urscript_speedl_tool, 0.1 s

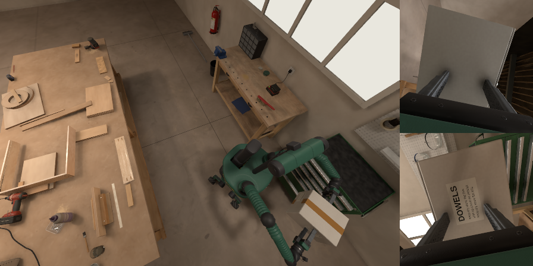R 861 1274 -151, 76 1 65, -1 100 -1, 80. L 1048 1273 29, -69 -1 -73, 1 -100 0, 80. Base. Camera 1493, 3 89 45, 100 -4 0

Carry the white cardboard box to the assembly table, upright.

speedl(in_tool([0.000, 0.000, 0.000, 0.00, 0.00, 0.00]), a=5) # right
rq_move(70) # right
speedl(in_tool([0.000, 0.000, 0.000, 0.00, 0.00, 0.00]), a=5) # left
rq_move(70) # left
set_base([-0.259, -0.003, 0.00])
